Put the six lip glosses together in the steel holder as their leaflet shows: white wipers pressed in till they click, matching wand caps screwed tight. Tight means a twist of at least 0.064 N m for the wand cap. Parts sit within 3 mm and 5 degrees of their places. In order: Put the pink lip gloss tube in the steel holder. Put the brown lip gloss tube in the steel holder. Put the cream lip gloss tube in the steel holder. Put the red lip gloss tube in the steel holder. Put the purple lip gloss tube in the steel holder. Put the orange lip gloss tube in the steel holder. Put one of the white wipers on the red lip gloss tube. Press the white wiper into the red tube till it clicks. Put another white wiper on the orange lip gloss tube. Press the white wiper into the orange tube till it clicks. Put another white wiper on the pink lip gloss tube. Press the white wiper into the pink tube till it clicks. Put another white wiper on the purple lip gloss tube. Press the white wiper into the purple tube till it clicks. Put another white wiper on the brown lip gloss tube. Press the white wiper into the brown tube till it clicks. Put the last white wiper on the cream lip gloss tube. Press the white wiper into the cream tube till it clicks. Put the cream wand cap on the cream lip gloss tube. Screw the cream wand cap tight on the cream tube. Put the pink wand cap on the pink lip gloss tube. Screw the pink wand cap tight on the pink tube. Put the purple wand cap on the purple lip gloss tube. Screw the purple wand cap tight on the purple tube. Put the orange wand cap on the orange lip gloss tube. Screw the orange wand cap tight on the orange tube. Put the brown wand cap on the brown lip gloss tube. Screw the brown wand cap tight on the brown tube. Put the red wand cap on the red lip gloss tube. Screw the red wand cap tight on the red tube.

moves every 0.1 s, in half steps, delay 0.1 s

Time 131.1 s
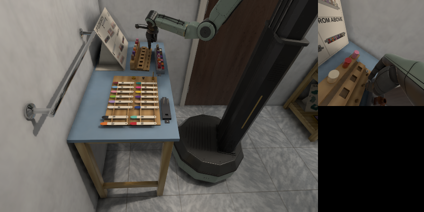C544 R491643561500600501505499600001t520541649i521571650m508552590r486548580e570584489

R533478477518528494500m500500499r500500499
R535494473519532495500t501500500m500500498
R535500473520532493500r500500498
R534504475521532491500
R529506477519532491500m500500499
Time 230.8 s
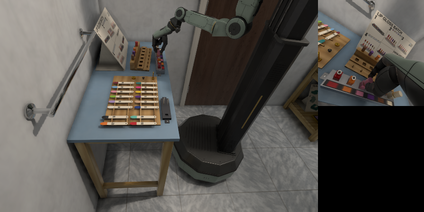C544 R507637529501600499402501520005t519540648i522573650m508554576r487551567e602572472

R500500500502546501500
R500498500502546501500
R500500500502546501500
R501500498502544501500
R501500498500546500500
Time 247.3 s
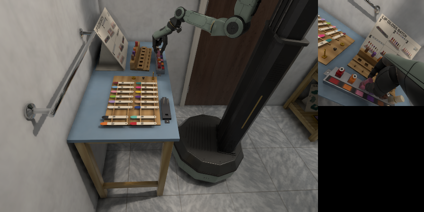C544 R507638529500600499400500510005t519539649i523572651m508554576r487550569e600572473

R501502498502546501500
R500502500502546501500
R500500500500546500500
R500500500500544500500
R500502500500544500500
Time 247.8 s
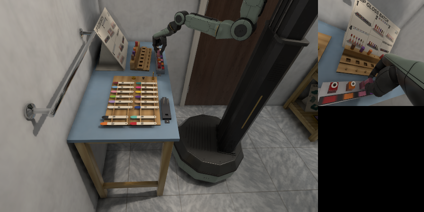C544 R507638529500600499415500553005t519539649i521572650m508555576r487552568e606572469

R501500498500546500500
R501500498500546500500
R500502500501548498500
R500500500501550498500
R500500500502552501500
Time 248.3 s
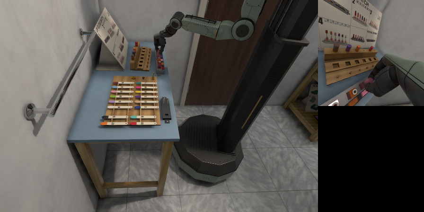C544 R508638529500600499446500584005t519539649i521572650m508555576r487552568e605572470

R500500500500554500500
R500500500498560499500
R500502500500568500500
R500502500501570498500t506517495
R501500498499566497500
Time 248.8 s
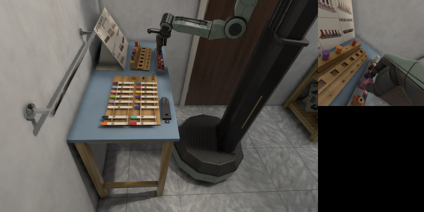C544 R508638529498600500500500600005t517539649i521572650m508555576r487552568e595572473

R501500498499558497500
R500500500499546497500t510517495
R500500500498534499500
R503500499498520499500
hold
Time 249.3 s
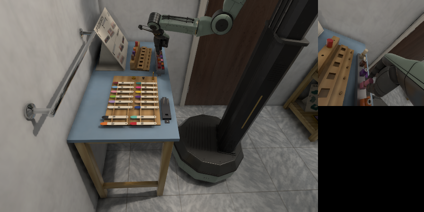C544 R508638529499600501547500588004t515540648i522571650m508555576r487552568e580569477

hold
R497500501500512500500
R497500501500524500500t511517495i502486496
R498500499500528500500
R497500501500526500500
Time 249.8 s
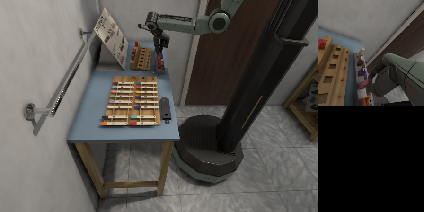C544 R508638528499600501557500582004t518540648i521571650m508555576r487552568e576568478

R497502501500516500500
hold
hold
hold
R497502503500502500500t503507498i501493498
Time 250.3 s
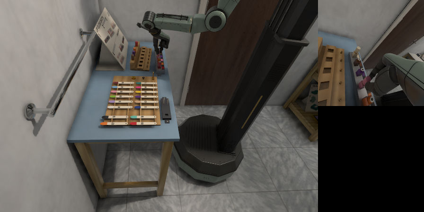C544 R508638528500600501567500574002t521542648i521571650m508554576r487552568e573567479

R496502505500504500500t499500500i500501500
R496500505500506500500t499499500
Ri500501500
R497498503499502502500t501499500i500501500
R497492501499498502500t502499500
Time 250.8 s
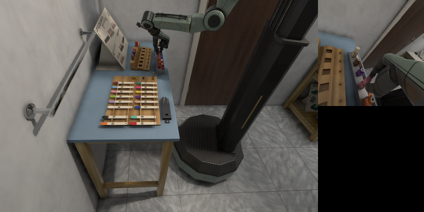C544 R508638528500600501570500572005t519539648i521573651m508554576r487552568e571566480

R498482499500486500500t502495500i499505500m500500501r500500501
R492472499500470500500t501492500i499508499m500501504r500498505
R471474497500452500500m500498508r500497508
R448480495500438500500t500498500i500503499m500498510r500497508
R426492495500434500500t500501500r500499506
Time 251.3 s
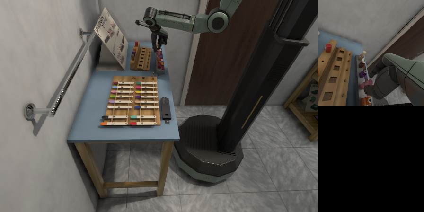C544 R503632528499600500547500588017t520531648i520581650m508553582r487549574e575568478

R412502493502432501500i500499500m500500503r500500504
R406506491502432501500t499500500m500500503
R406506491499434502500r500500501
R408504492498434504500
R414504492500438504500m500500501
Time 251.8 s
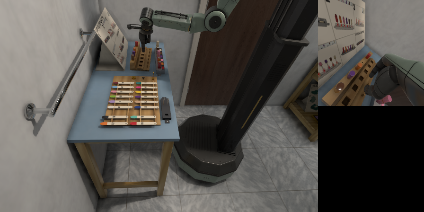C544 R479633526501600499484501599015t519532648i520581650m508552589r487549579e572567478

R433502494501452503500
R456502497499468502500
R477500499498482504500
hold
hold
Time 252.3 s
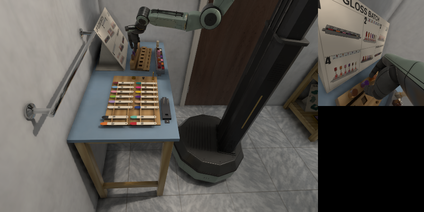C544 R465634525500600500452500588015t519532648i520581650m508552589r487549579e566565480

R501516498
R498530499
R498528499
R500520500
hold
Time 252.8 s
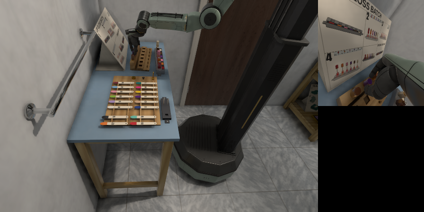C544 R465639524500600499452500588015t519532648i520581650m508552589r487549579e566564480

R500502500
hold
hold
R500502500t500501500
R500502500t500504500i500497500
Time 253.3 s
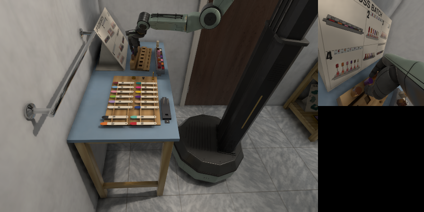C544 R465640524499600499452500588015t519532648i520581650m508552589r487549579e566564480

R500502500500498500500
R500500500t500504500i500497500
Rt500503500i500496500
R500498500t500503500
R500486500502488501500t500503500i500496500
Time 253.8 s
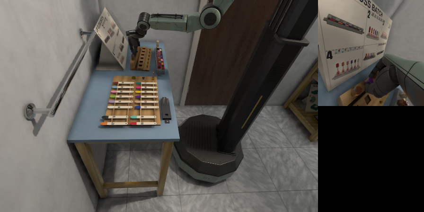C544 R465640524499600499452500587008t520538648i521576650m508552589r487549579e566564480

R500474500502472501500t500504500i501496500
R502466501500462500500t500501500i500498500
R502462501500458500500t501506498i501494498m500500498r500500498
R500462500500456500500t501511496i501490496m500500496r500500496
R499462502498456499500t501512496i502489496
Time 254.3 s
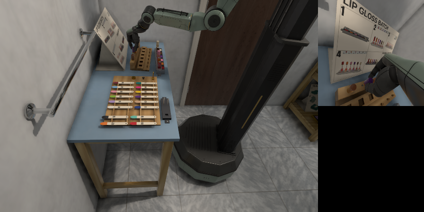C544 R466632524500600500427499569005t520539648i521574650m508552588r487549578e572567481

R501464503498456499500t501512497i502489497m500500496r500500497
R507466503500454500500m500500496r500500497
R513470505500454500500m500500496r500500497
R518476508498454499500m500500496r500501497
R524482510498454499500m500500496r500501497
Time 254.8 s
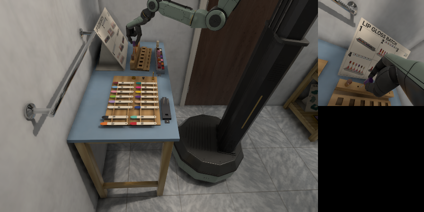C544 R467622525500600500405500531004t519540648i521574650m508552582r487549573e575567483

R531488513498454499500
R541494517498452499500m500500497r500501497
R546498519498452499500
R552502520498448499500t502511497m500501498r500501498
R556502521498444499500
